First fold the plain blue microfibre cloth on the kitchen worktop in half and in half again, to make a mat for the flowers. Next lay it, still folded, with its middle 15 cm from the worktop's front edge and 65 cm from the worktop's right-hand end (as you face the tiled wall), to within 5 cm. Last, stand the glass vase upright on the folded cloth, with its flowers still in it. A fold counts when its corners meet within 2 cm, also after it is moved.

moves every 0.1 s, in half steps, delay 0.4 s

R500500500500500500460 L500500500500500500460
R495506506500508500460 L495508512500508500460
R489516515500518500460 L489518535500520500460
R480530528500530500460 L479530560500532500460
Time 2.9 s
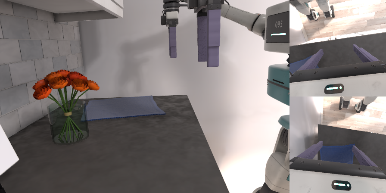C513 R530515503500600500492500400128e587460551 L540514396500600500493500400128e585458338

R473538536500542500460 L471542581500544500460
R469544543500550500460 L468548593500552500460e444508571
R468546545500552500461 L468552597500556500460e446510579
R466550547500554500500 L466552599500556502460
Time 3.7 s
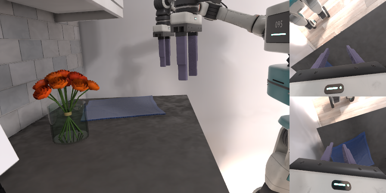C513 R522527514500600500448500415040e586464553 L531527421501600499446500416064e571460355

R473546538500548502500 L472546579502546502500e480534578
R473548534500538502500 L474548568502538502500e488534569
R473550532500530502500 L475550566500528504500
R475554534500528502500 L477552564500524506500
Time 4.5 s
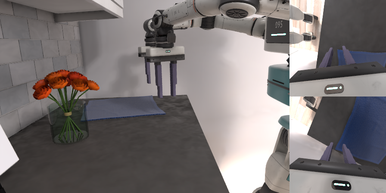C513 R509549532499600499405499469040e581475553 L518549458499600499405499470041e557475393

R497510506500504502500 L495510510
hold
R500498500
hold
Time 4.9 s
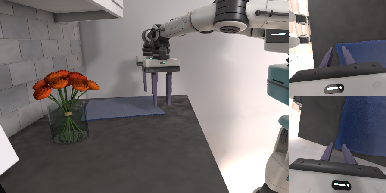C513 R505559537497600500401497486040e579480552 L514559469497600499401497485041e558483406

R500510500 L498510502
R500526500 L498526502
R500538502 L498536502
R500538502 L496538502
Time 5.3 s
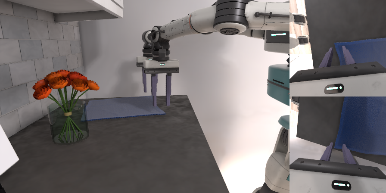C513 R504560538497600500401497486040e579481552 L514560469496600500401496486041e558484408

R498526502 L498526502
L500512500
hold
R500508500500502498500
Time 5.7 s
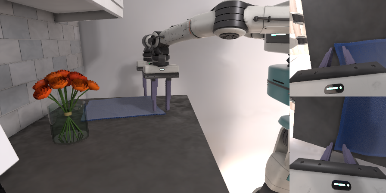C513 R504566538497600500401497486040e579483552 L513565470496600500401496486041e558487409

hold
R500508502500500498460 L500508500500500498460
R496508500 L496508500
R490508499 L490508499
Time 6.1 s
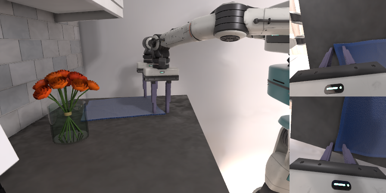C513 R504567538496600500401496486040e579484552 L513567470496600500401496486041e558489409

R486508499 L486508497
R490510499 L488508499
R490510499 L492508499
R490510499 L490508499
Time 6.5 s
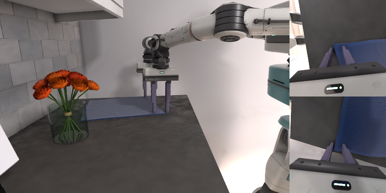C513 R503567538496600499401496487026e578485552 L512567470495600500401495486034e558489409

R492510501
R496510500 L496508498
hold
hold
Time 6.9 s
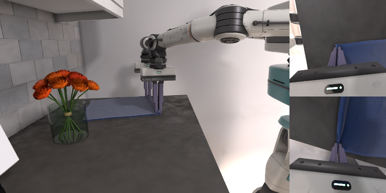C513 R501567537496600499401496487005e576486549 L510567470496600500401496486005e559490411

R513496493 L507496491500502498500
R529484484500502500500 L521484482500504498500
R548482472500506500500 L533480467500506498500e487466441
R563484461500510498500 L541484457500510500500
R574490452500512496500 L544490448500512498500
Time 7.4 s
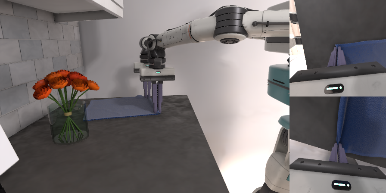C513 R500567537496600499401496487005e576486548 L510567470496600500401496486005e559491412

R578492445500514496500 L546494444500512496500
R582490445500514496500e530470524 L550490444500514496500
R584488447500514496500e528470518 L554488445500514496500
R582486449500512496500 L558486447498510496500
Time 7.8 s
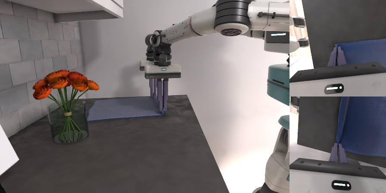C513 R510564531496600500400496491005e582480556 L516563463496600500400496491005e556484400

R578484451500508496500 L560486451498508496500e511478441
R578478453498508496500 L561480455500508498500e514472447
R579474455498508496500 L563476457500508496500
R571466466 L561466465
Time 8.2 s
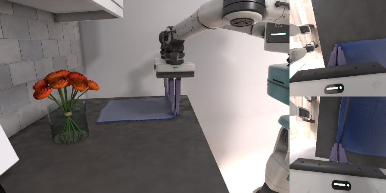C513 R528561520498600500400498501005e589474561 L526561451498600501400498501005e556480383

R562458475500502498500 L556456475
R553450484 L551450484
R543446488 L543448488
R526448494 L528450494e515466493
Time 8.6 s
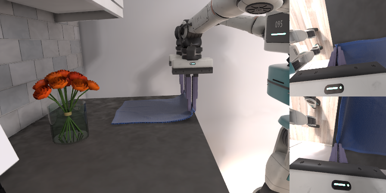C513 R545557510499600500400499507005e593470564 L540557441499600501400499507005e560475370

R510456497 L510456497e512472499
R502476500 L502474500e504488502
R500492500 L500492500
hold
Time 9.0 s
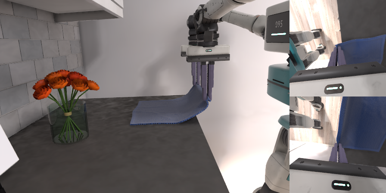C513 R557547505499600500400499508005e599466567 L551546437500600500400500507005e563469363

hold
hold
hold
hold
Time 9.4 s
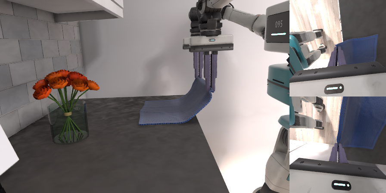C513 R558540505500600500400500508005e601463567 L553540437500600500400500507005e565466363

hold
R478486504 L480486504
R452472508e487488483 L456472508
R429466512e478484474 L433466510
R415468513 L415468513
R407484512 L407484514
R405502512502500500500 L405502512
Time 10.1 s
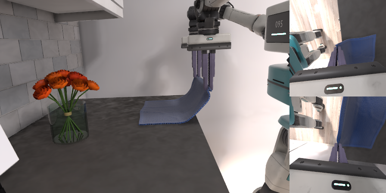C513 R555538506500600499400500508005e600463566 L550538438500600500400500507005e565466364

R406522510 L406522508498500500500e484520547
R410536509500500500500 L410536507e482526554
R420550509500500500500 L420548509500500500500e484534549
R432558508500500500500 L430558508
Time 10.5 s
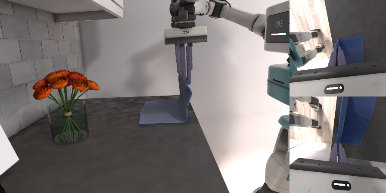C513 R537533508501600500400501508005e593462559 L531533440501600500400501507005e562466370

R446564504500500500500 L444564505500500500500
R456566504500500500500 L458566501
R468564503502500498500 L468564503500500500500
R478558502 L476560502500500498500
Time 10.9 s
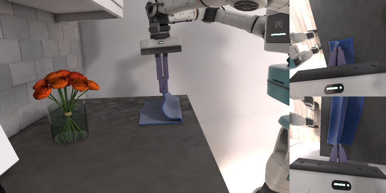C513 R518542510503600499400503507005e582467549 L513542442503600500400503507005e558473382

R484552501 L484554501
R488546503500500500500 L488546501
R494528500 L492526501
hold
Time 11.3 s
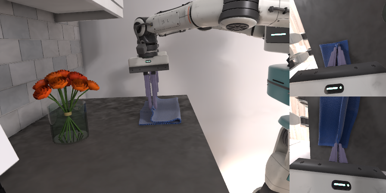C513 R510556510505600500400505507005e574476542 L504556442505600500400505507005e556483390

hold
hold
R510476499e506478505 L512478497e501478484
R524452496 L526452494e505460463
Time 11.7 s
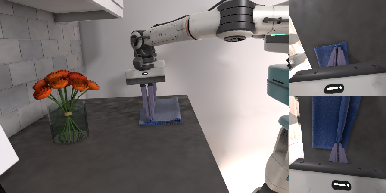C513 R507564510505600500400505507005e572482540 L502564442505600500400505507005e555489393

R538430493500500502500 L541432491500500502500e506450451
R548424492 L551424492500498502500e510448449
R560424493500498502500 L562424493500498502500e514446449
R570428494 L570428494500500502500e518450448
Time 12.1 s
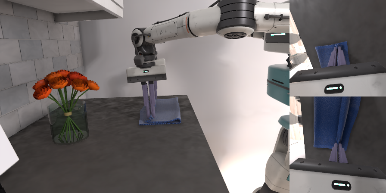C513 R509560510505600500400505507005e573480540 L504560442504600500400504507005e555487392

R578432494500500502500 L578432494e520452454
R570442494500502502500 L570442494500500502500
R522480500 L522480498
R468522503 L468522503
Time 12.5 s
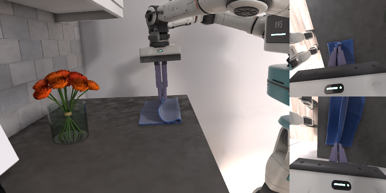C513 R520544509502600500400502506005e580469548 L516544441502600500400502506005e558475381

R438554505 L438554505500500496500
R436566505500500498500 L436564505500500496500
R446566504500500498500 L446564504500502498500
R450566502500500498500 L452566504500502498500
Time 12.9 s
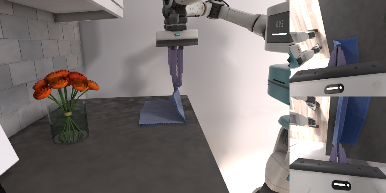C513 R530536508500600500400500506005e588463555 L525536440500600500400500506005e561468373

R456562502500500498500 L456564502500500498500e489538539
R462558503500500498500 L460558503e493534537
R466550503 L466548503500500500500e497534532
R472540502500500500500 L474542502e497528532
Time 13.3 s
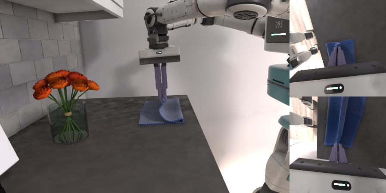C513 R517550509503600500400503506005e579471548 L512549441504600500400504506005e557477381

R484522501 L484524501e498516520
R496508500
hold
hold
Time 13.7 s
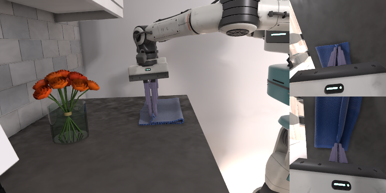C513 R509562509505600500400505506005e573480541 L504562441505600500400505506005e555486390

R500500500500500500540 L500500500500500500540
R500500500500500500540 L500500500500500500540
R500500500500500500540 L500500500500500500540
R500500500500500498540 L500500500500500500536
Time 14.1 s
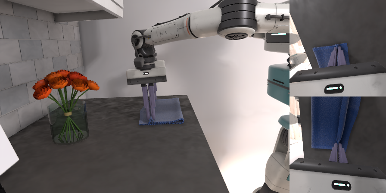C513 R508564509505600500400505506005e572482539 L503563441505600500400505506005e555488392

R500500500500500498523
hold
R500498500
R496484500 L496484500
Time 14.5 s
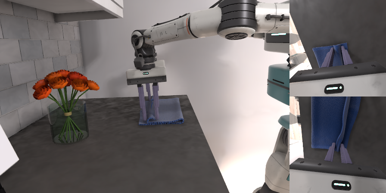C513 R507564510505600500400505506034e572482539 L503563441505600500400505506042e555488392

R492464501 L492462501
R494452500 L494448497
R496450500500504502500 L499448490
R502464502500522502500 L515456469500506500500
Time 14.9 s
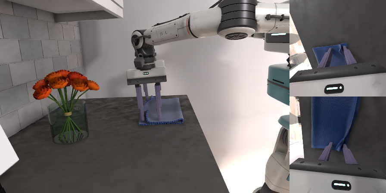C513 R507563510506600500400506506046e572482539 L503563441505600500400505506047e555488392

R508480503502544502500e511476509 L536468447500516502500e509464411
R512490503502558502500 L552476429500520506500e517464384
R516492503502564504500 L564478421500520506500e528468377
R518496505502564504500 L572480420500520502500e537478385
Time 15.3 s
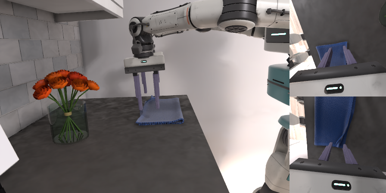C513 R506553510505600499401505509046e572478538 L502553440505600500400505507047e556484392

R518498505502564504500 L576484422500520500500e543484394
R516502505500564502500 L580492423500520500500
R516504503498564500500 L582496427500520498500
R518506505496564500500 L583498431500518498500
